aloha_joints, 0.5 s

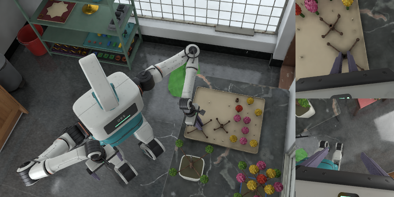R joints 147 50 -106 118 -45 98 -113, 300 -199 329, 0 0 -100, 0 -100 0, 128. L joints 96 86 -116 139 -126 77 -88, 349 371 29, 29 18 -94, 54 -84 0, 18. Torso joints 246. Base. Camera 865 -186 1671, -47 23 -85, 63 76 -14
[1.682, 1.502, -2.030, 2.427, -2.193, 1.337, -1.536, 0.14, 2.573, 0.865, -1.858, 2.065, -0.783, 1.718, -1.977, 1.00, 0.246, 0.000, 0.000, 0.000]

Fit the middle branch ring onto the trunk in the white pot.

[1.832, 1.514, -1.828, 2.462, -1.907, 1.513, -1.692, 0.00, 2.573, 0.865, -1.858, 2.065, -0.784, 1.718, -1.977, 1.00, 0.246, 0.000, 0.000, 0.000]
